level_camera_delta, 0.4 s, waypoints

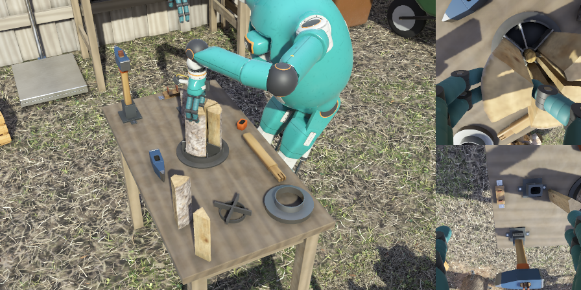R -157 767 1738, 0 100 -1, 40 -1 -91, 126, tips 0 -75 146, 12 74 147, -12 74 147. L -75 958 1338, -3 100 -3, 34 4 94, 42, tips 0 29 145, 12 -31 146, -12 -30 146. Base. Camera 1879, 0 63 77, 100 1 0

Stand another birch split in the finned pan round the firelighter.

R500500500501500500500 L500522502501499501486t500465484i500530490m500529490 B500499500
